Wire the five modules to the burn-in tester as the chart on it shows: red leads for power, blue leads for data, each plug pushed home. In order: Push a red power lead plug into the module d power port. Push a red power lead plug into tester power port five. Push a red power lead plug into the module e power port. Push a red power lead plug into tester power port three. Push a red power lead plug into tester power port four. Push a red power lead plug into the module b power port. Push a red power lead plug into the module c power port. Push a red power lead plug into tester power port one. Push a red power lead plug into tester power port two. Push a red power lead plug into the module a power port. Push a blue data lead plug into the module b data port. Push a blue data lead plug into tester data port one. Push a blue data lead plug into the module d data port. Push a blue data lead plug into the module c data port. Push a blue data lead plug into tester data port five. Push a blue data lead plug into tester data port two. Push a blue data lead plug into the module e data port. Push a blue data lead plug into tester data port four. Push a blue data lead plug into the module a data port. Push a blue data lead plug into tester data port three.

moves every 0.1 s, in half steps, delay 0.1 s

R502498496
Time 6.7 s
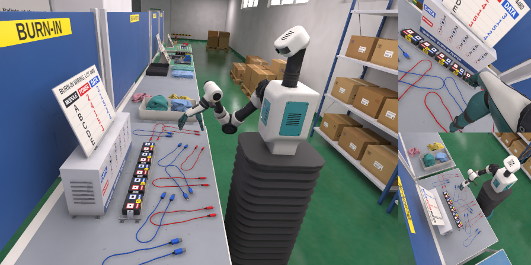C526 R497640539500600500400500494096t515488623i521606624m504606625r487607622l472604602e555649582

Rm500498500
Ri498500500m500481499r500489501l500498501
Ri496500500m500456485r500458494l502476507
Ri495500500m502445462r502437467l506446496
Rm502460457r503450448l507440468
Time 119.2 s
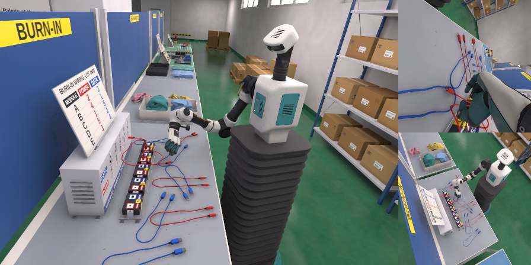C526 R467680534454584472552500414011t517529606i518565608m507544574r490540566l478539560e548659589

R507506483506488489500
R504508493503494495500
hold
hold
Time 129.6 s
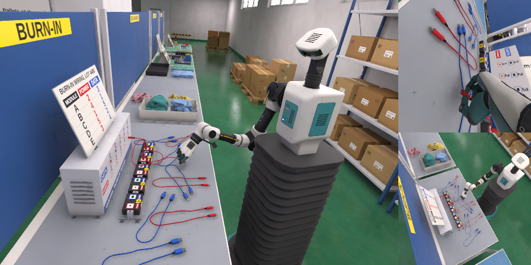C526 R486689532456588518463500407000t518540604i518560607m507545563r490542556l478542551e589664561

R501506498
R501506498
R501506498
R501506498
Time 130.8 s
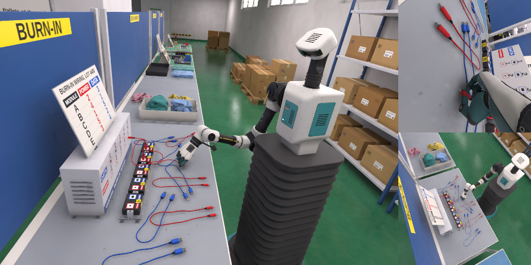C526 R486694531456588518463500407000t518540604i518560607m507545563r490542556l478542551e590664560

hold
hold
Rt501507496i501492496
Rt500499500i500499500
Rt500498500i500502500
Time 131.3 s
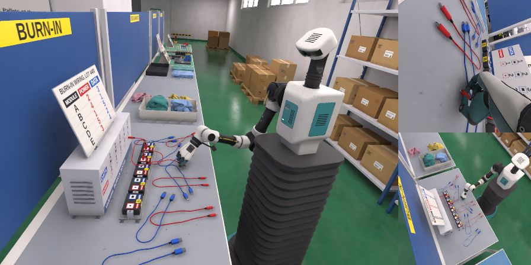C526 R486694531456588518463500407000t518540604i518560607m507545563r490542556l478542551e590664560

Rt500496501i500504500
Rt500494499i499506500m500499503r500499502l500499501
Rt500490501i499506500m500499507r501497503l501497503
Rt500492501i500502500m500498507r500499506l501498505
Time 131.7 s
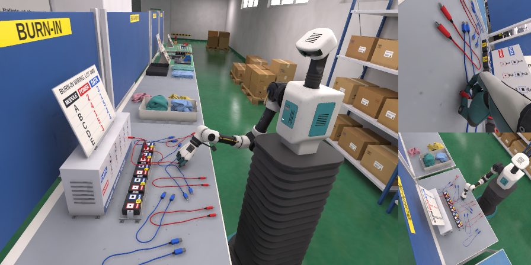C526 R486694531456588518463500407006t518534605i518566607m507544565r490542557l478541552e590664560

Rm500500506r500499504
Rt500499501m500500504r500500503l500500502
Rm500500503r500500502l500500502
Rr500500502
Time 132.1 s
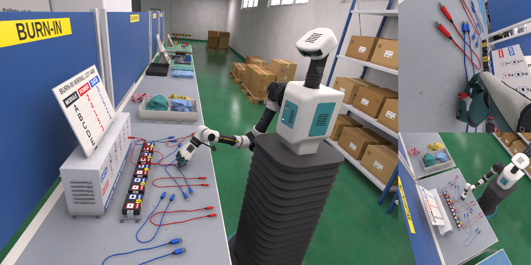C526 R486694531456588518463500407013t518527606i518567607m507544572r490540562l478539556e590664560

Rr500500502
R501494498r500500502l500500502
R501488498m500500501r500500502
R501478498
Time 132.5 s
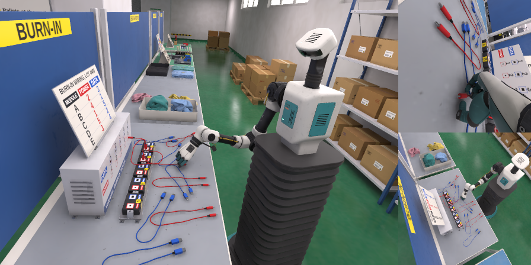C526 R486694531456588518463500407013t518527606i518567607m507543574r490540565l478539558e590664560

R501468498l501500501
R501456498
R501446498
R507434499
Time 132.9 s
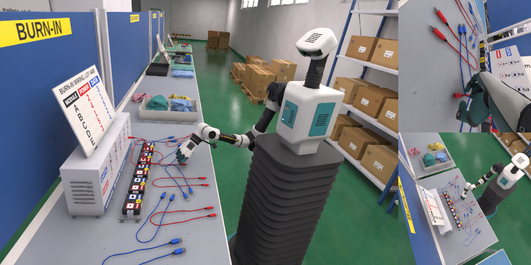C526 R486689531456588518463500407013t518527606i518567607m507543574r490540566l479539560e589664561

R514426499
R522430501
R529440502
R529456502
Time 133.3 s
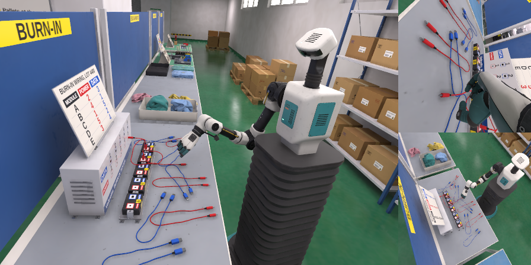C526 R488676532456588518463500407013t518527606i518567607m507543574r490540566l479539560e587663563

R525472500
R516484500
hold
hold
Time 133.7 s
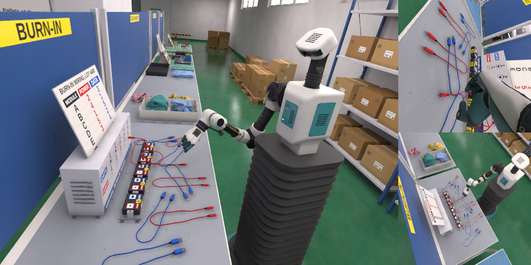C526 R493670532456588518463500407013t518527606i518567607m507543574r490540566l479539560e588662566

hold
hold
R502496496 B501500501
B506497509
B517493524
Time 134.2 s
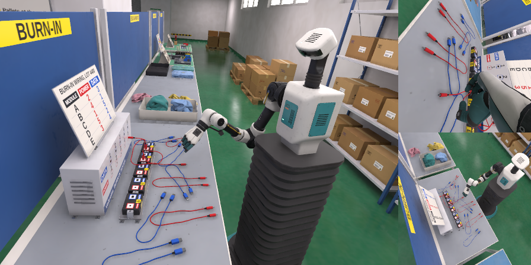C526 R493670532456588518463500407013t518527606i518567607m507543574r490540566l479539560e588662566

B529488541
B537485553
B541484559
B541484558
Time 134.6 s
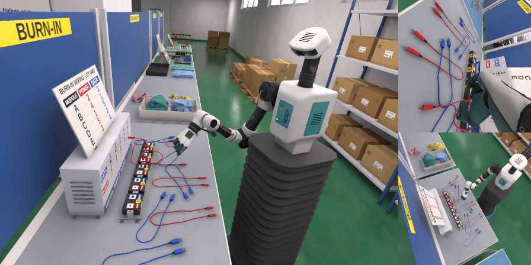C526 R477670516454588512475500403013t518527606i518567607m507543574r490540566l479539560e562662561

R507494495500500500500 B535486551
B526490538
B514495521
hold
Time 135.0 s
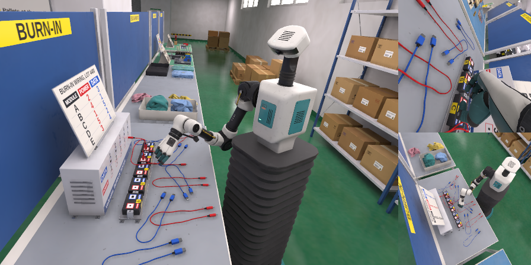C526 R461670497454588506488500401013t518527606i518567607m507543574r490540566l479539560e544662554

hold
hold
hold
hold
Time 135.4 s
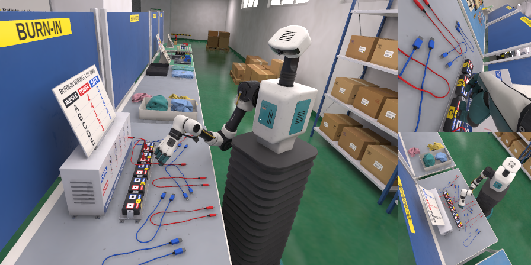C526 R463669497453588505488500401013t518527606i518567607m507543574r490540566l479539560e544662554

hold
hold
hold
Rt500501500
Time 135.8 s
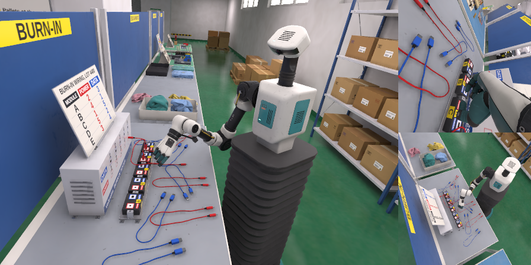C526 R462670496453588505488500401013t518527606i518567607m507543574r490540566l479539560e544662554

R504498502499498493500t500502499i500499500
R503500506500496484500t500505498i500496499m500500498r500500498l500500498
R506502519502494471500t500501500i500499500m499500500r499500500l500500499
R513504530502490462500t500503499i500497499m500500498r500500499l500500499
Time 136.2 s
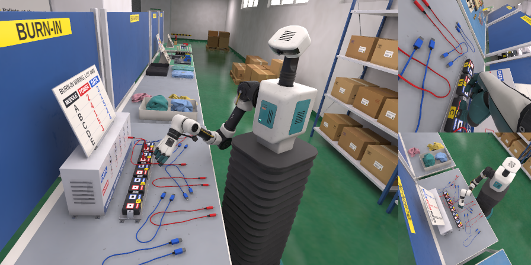C526 R462670497457590505489500401010t518530606i518565607m507543574r490540565l479539559e542661557

R520508543501488453500t500498501i500501501m500500501r500500501l500500501
R528514554500486445500
R529516559501486444500r500500501
R532520563502486442500
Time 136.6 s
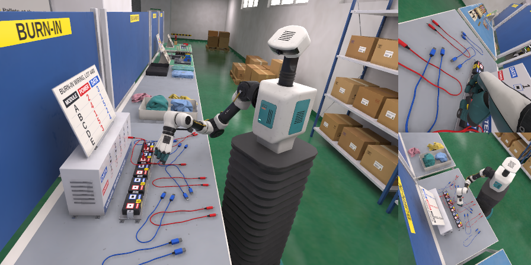C526 R468673506490599504499504400010t518529606i518565608m506543574r490540566l479539559e527646578

R531522560501488444500
R531524560500488445500
R530528557499488447500
R529530555500488450500
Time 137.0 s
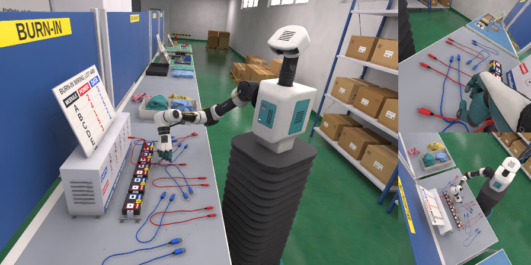C526 R474677517522597506508504400010t518529606i518565608m506543574r490540566l479539559e523639583

R525532546502488455500
R519528533501490464500
R515524519501494478500
R509518512
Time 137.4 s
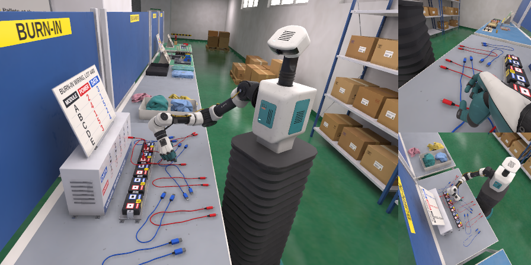C526 R479683527550586509516500401010t518529606i518565608m506543574r490540566l479539559e521640579

R504510505
hold
hold
hold
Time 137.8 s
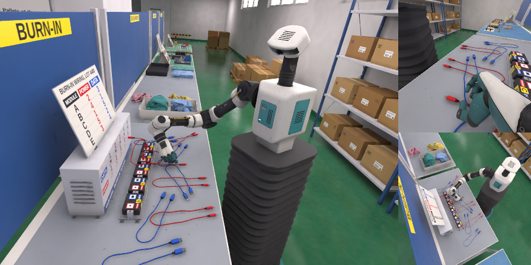C526 R480686529553584509517500402010t518529606i518565608m506543574r490540566l479539559e521641578

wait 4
R509500500501500498500
R517504502
R528510504
R532514504500498500500
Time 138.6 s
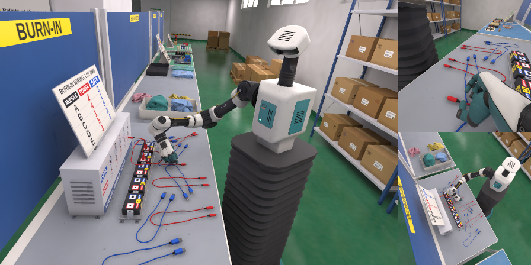C526 R482687529554584510517500402010t518529606i518565608m506543574r490540566l479539559e522641578

R534520505
R531522506
R523524504
R515520501
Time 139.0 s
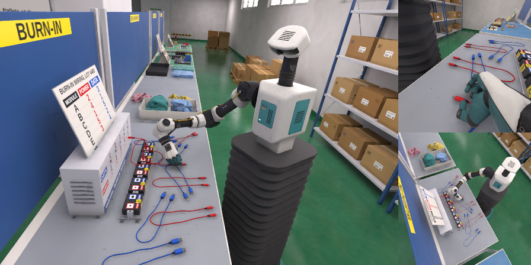C526 R488691530554584510518500402010t518529606i518565608m506543574r490540566l479539559e526642582

R508516498
R503510499
R501508498
R501508498t500505500i500495500
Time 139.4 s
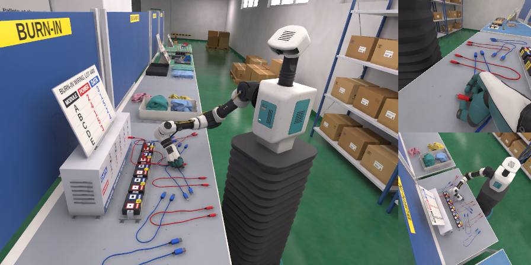C526 R490695530554584510518500402010t518529606i518565608m506543574r490540566l479539559e527643582

R503508499
Ri501495500
R503506499i501495500
hold
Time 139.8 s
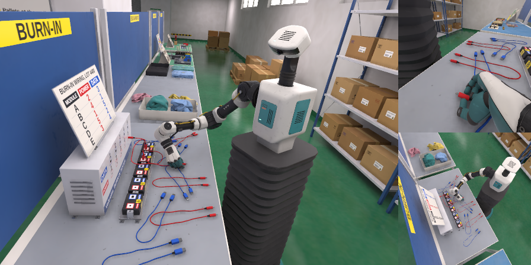C526 R490695530553584510518500402004t518533606i518561608m506543574r490540565l479539559e528644581

Ri500495500
Rt499502499i500497499
Rt500509496i501491495m500500497r500501498l500501498
R502506501t501516492i503485491r500500497
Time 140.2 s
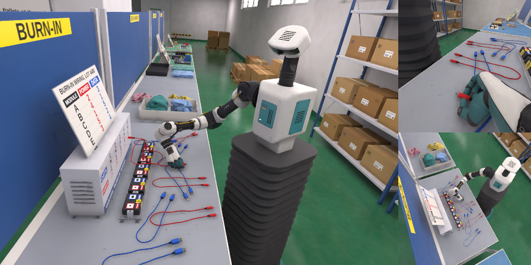C526 R490695530553584510518500402002t518533606i519557608m506543574r490540565l479539559e528644581

Rt501517491i503484491m500500497r500500497l501501497
Ri503485491m500500497r500500497
Rt501517491m500500497r500500497l501501498
Ri503484490m500500497r500500497l500500498
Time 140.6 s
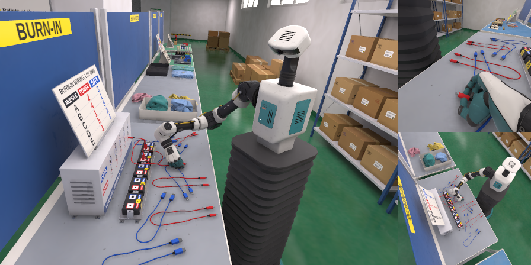C526 R489696530553584510518500402000t518535605i519556607m507543570r490540562l479540556e528644581

Rm500500497l500500498
Rm500500497r500501497l500500498
hold
R502502501m500500497r500501498l500501498
R502494501
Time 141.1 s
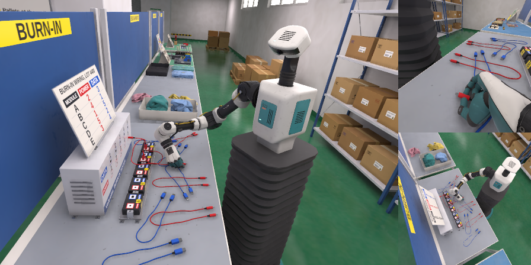C526 R490696530553584510518500402000t518535605i519556607m507543566r490541558l479541553e528644581

R502482501m500501498r500501498
R501464498t502516491i503485491
R503450495503500499500t501512494i502489494m500501499l500501499
R504444489508502502500t501508496i501492496m500501499r499501499
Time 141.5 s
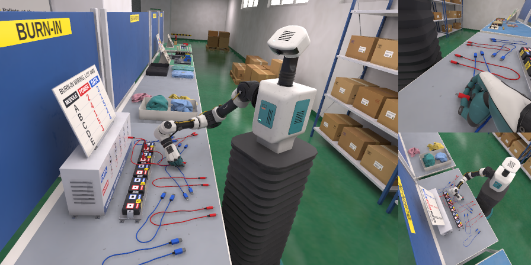C526 R489692530554584510518500402000t517535606i519556607m507544563r490542556l478542551e527641584

R504448477515510506500
R497460460526522514500
R489468446533534518500
R479468438536544522500t502510495i502491495l500499500
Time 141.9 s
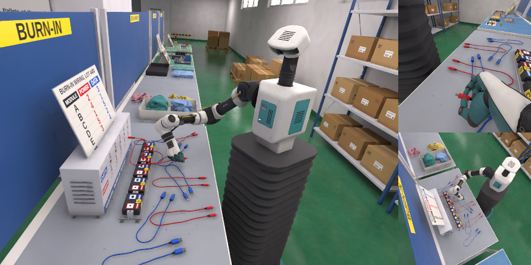C526 R489683526550585516508514401001t517535606i519556608m507545562r489543555l478543551e527641585

R472468443531552522500t502512494i502489494
R468468451524558522500t502513493i503488493
R465466456519562519500t502515492i502486491
R460466460515564518500t502517491i502485491
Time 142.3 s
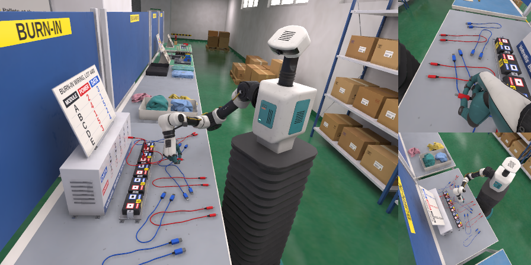C526 R484678516544588518476530408000t517535606i520555608m507545562r489543555l478542551e528646579

R459466466512564516500t503518490i504484490
R456468472507566515500
R456468476506568515500i503484489
R456470481502568513500
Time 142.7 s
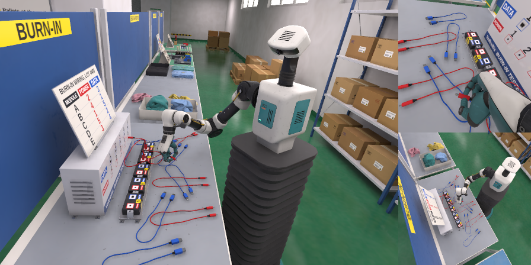C526 R474671508539592504431532435000t517535606i519555608m507545562r489543555l477542551e529653566

R456472485501568510500
R453474490500568509500
R452478492498570508500
R452480496495570509500
